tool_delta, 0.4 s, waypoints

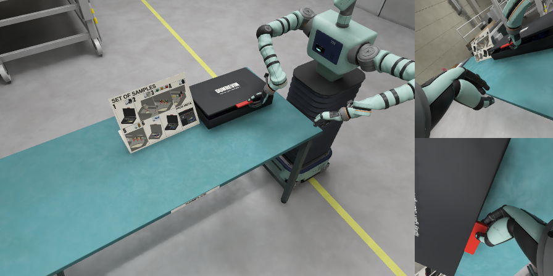R 233 1069 1219, -96 28 -7, 29 95 -7, 5, tips 13 32 103, 18 49 105, 3 50 105. L 536 997 973, -25 96 15, 97 26 -3, 16, tips 13 -25 104, 18 -54 105, 3 -54 105. Base. Camera 1180, 0 75 66, 100 0 0

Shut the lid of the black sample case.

R500509507501501496495t500510497i499490496m500495498 L500500500500500500499t500500500i500500500m500500500 B500500500
